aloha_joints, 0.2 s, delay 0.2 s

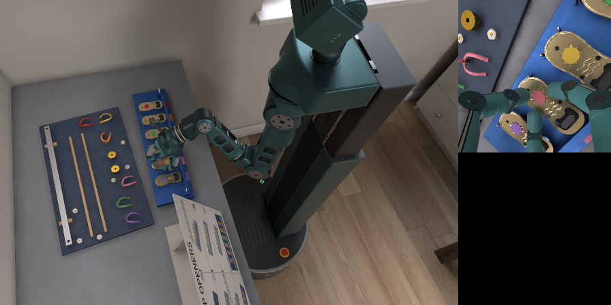R joints 29 -3 140 30 -81 158, 426 -95 51, 38 4 -92, -92 -6 -38, 27, tips 0 -15 149, 22 13 152, -21 12 152. Torso joints 579. Base. Camera 419 488 1135, -19 -46 -87, -97 24 9
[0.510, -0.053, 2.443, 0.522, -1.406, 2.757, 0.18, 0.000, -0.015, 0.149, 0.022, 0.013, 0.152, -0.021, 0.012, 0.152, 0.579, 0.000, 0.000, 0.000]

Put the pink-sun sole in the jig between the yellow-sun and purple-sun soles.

[0.510, -0.061, 2.435, 0.523, -1.391, 2.750, 0.32, 0.000, -0.033, 0.153, 0.029, 0.016, 0.153, -0.029, 0.017, 0.153, 0.579, 0.000, 0.000, 0.000]
